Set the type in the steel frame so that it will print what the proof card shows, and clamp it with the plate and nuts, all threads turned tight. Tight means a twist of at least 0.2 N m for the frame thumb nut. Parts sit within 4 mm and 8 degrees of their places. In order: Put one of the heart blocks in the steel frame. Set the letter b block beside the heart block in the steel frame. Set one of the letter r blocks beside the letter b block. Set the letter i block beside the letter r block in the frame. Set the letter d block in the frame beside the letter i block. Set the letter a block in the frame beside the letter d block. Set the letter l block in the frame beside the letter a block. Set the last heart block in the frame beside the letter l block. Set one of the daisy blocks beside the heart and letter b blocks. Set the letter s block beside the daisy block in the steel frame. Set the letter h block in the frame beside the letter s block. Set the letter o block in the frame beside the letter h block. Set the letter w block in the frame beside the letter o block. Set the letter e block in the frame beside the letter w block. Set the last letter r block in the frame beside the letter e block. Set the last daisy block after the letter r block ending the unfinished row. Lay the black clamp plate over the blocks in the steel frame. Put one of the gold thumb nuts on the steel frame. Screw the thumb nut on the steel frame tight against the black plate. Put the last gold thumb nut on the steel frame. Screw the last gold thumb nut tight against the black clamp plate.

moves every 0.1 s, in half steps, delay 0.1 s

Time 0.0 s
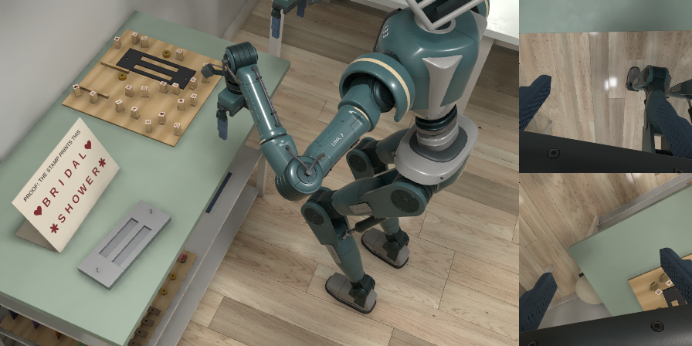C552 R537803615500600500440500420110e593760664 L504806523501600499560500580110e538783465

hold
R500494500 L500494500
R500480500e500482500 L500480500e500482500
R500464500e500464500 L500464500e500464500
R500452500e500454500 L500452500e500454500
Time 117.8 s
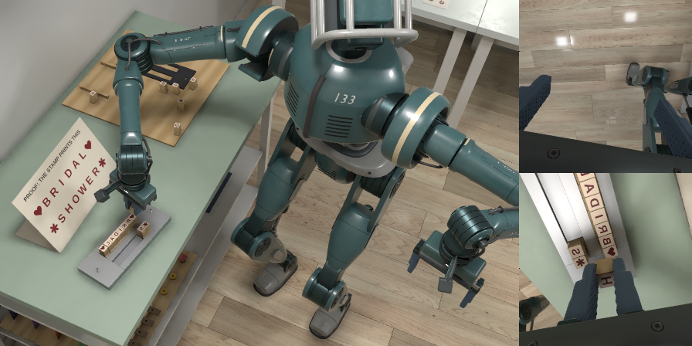C552 R441844478490599507418488556017e440778549 L608793407501600501421500562110e667770439

R505550469
R503548495
R502536501500500500500
R501520503
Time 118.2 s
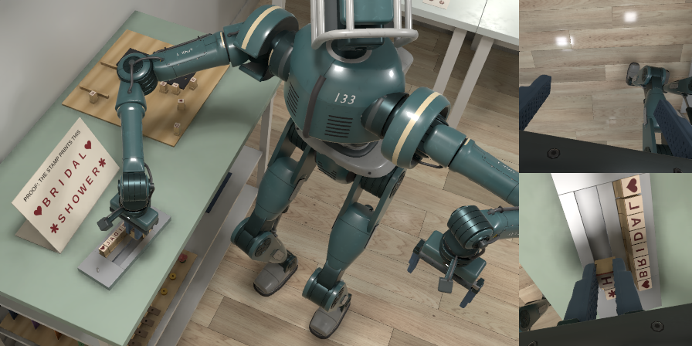C552 R442852468489599507415487552017e442782539 L608793407501600501421500562110e667770439

R502506501
hold
hold
R499500502
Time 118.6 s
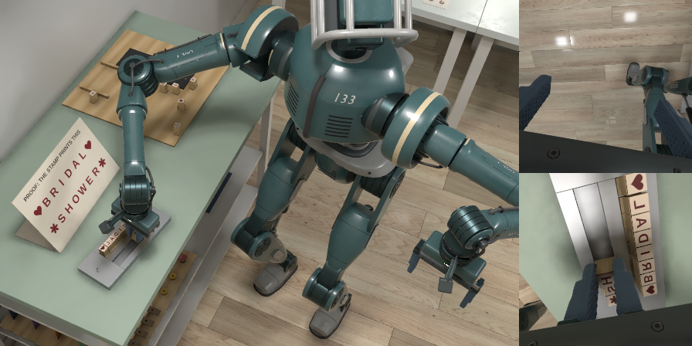C552 R442855469489599507415487552017e443783539 L608793407500600501421500562110e667770439

R501502503
R504506506
R504510506
R501510503
R501506498
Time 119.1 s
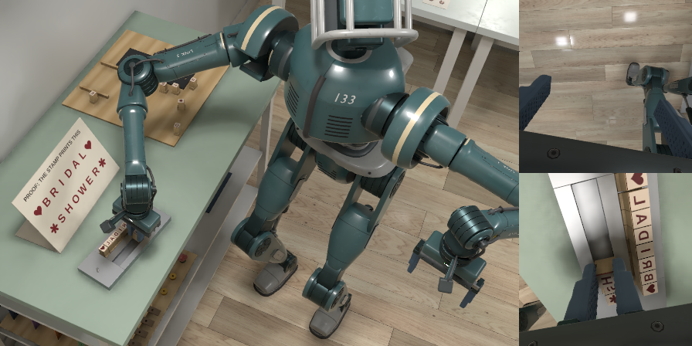C552 R443856470489599507415487552017e442784540 L608793407500600501421500562110e667770439

R504502497
R503504499496500494500
R499506502491500487500
R499508502488500483500
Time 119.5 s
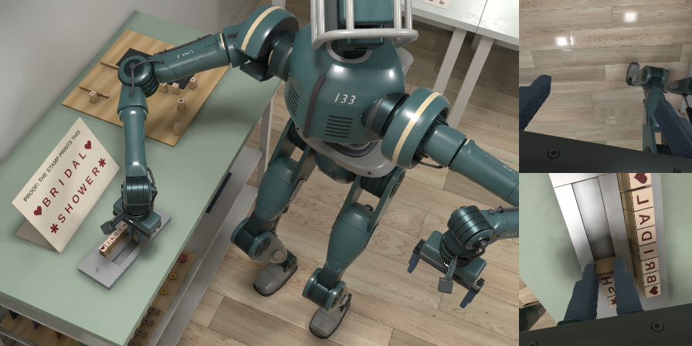C552 R443857469490599506415488552017e443784540 L608793407500600501421500562110e667770439

R500508504491500487500
R500508504
R501508503
R503506504
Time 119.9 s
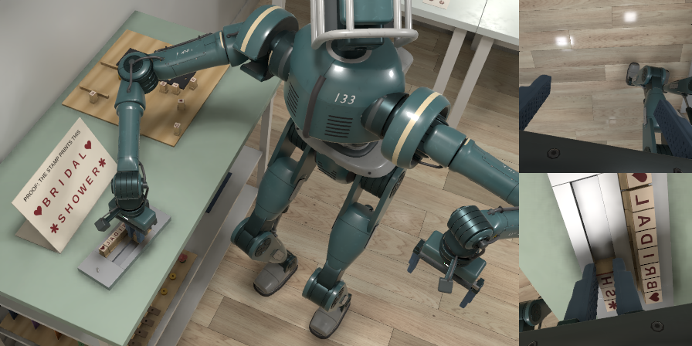C552 R443858470500600500415500552017e442785544 L608793407500600501421500562110e667770439

hold
hold
R500500500500500500500
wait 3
R500500500500500500513
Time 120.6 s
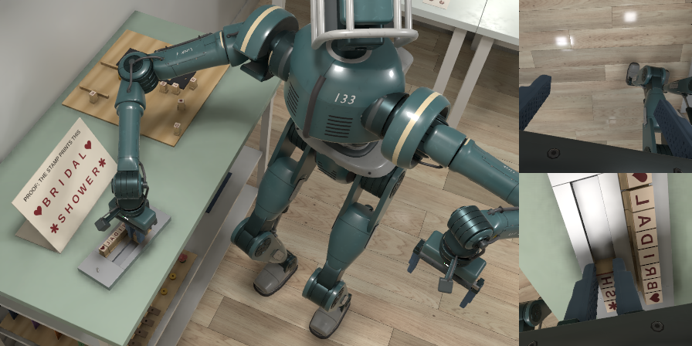C552 R443858470499600499415500552017e442785544 L608793407501600501421500562110e667770439

hold
hold
hold
R500498500
R501480503
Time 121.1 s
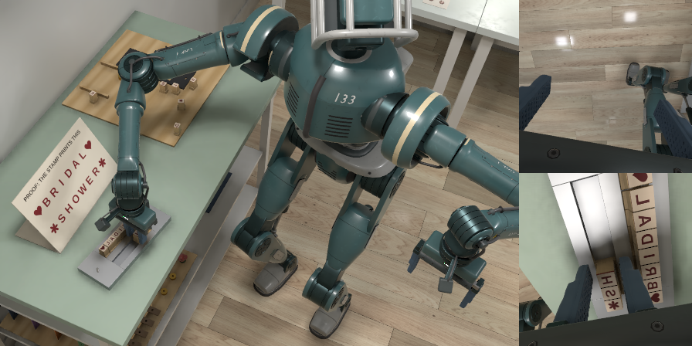C552 R443858470500600499415500552030e442785544 L608793407500600501421500562110e667770439

R503462508501500498500
R506450532501504498500
R511452562503514499500
R516468593500532500500
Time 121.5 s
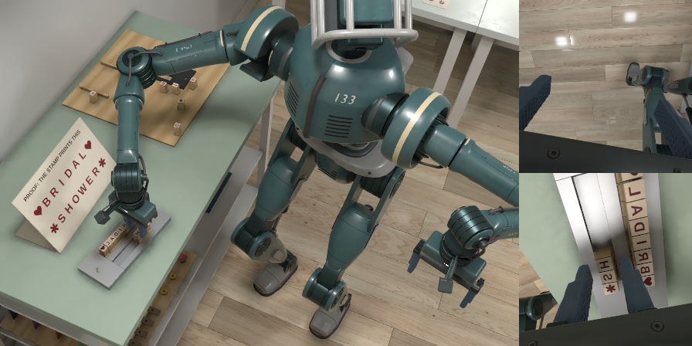C552 R444852473500600500415500553030e441783548 L608793407501600501421500562110e667770439

R522488616500546500500
R524500626501554498500
R525500629501558498500
R525500629501558498500
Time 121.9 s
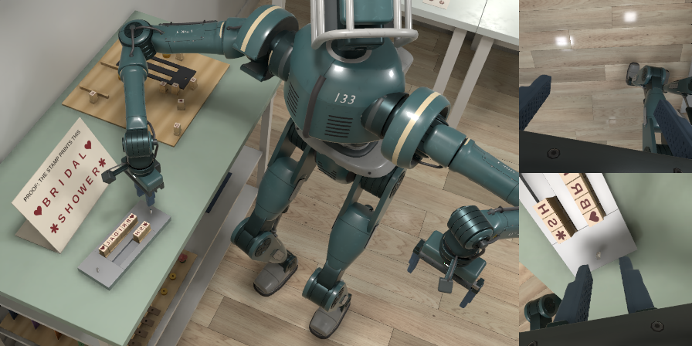C552 R447847496500600500435500576030e440779570 L608793407500600501421500562110e667770439

R525502629501560498500
R525502629501560498500
R524502626501558498500
R524504626503558499500
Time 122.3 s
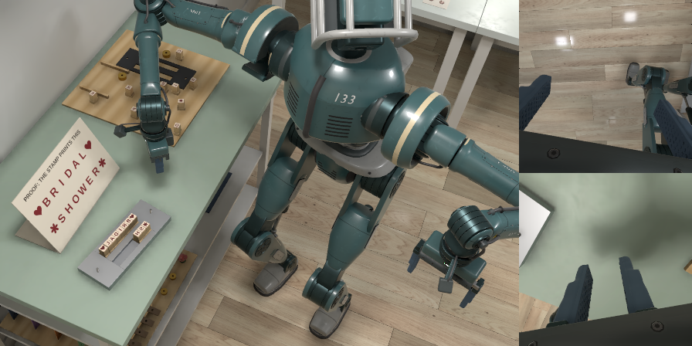C552 R452847523500600499473501596030e448771596 L608793407500600501421500562110e667770439

R522506625503556499500e582444595
R524512622500550500500
R522514612500542500500
R517512591501528498500
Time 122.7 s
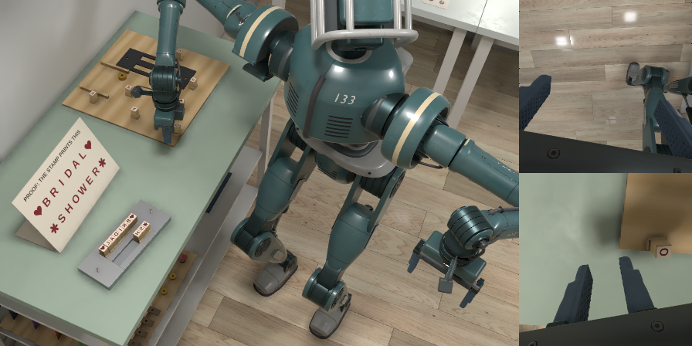C552 R457849550500600500514500599030e466759617 L608793407500600501421500562110e667770439

R511510564500514500500
R506506532
hold
hold
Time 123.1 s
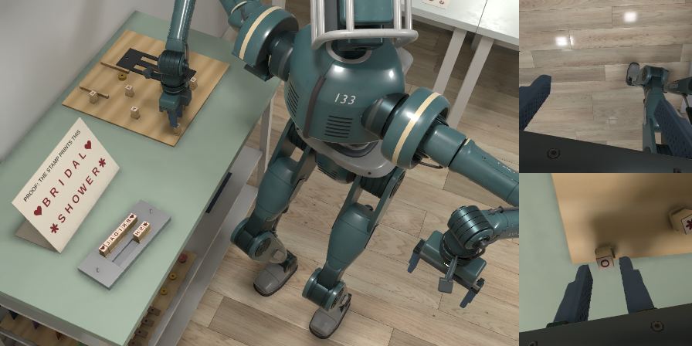C552 R459851565499600500527501596030e477751623 L608793407500600501421500562110e667770439

hold
hold
R496516500501496498500
R492534498501494498500
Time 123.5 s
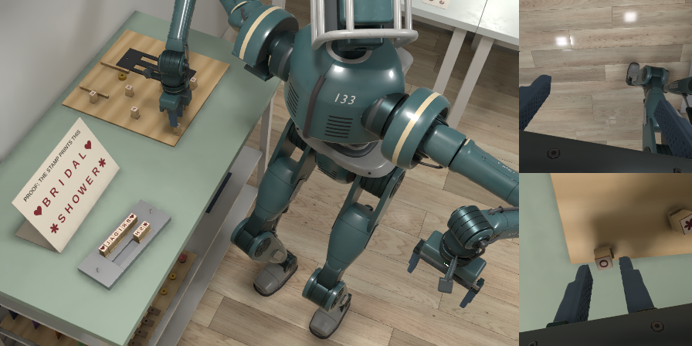C552 R459851564500600500526500596030e477751623 L608793407500600501421500562110e667770439

R494538499500494500500
R498532499500498500470
R500518500
hold
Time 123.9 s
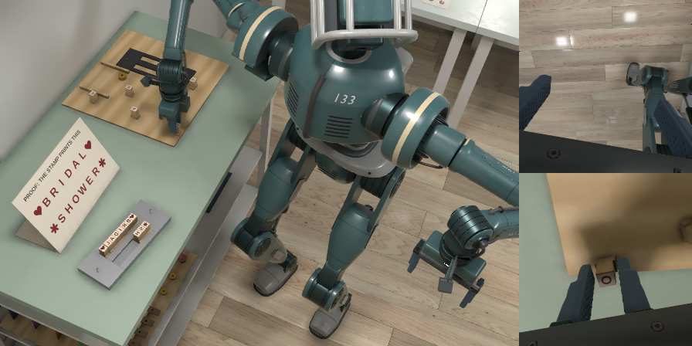C552 R458858564500600500523500597021e472754621 L608793407500600501421500562110e667770439

hold
R500496500
R500478500
R500456496
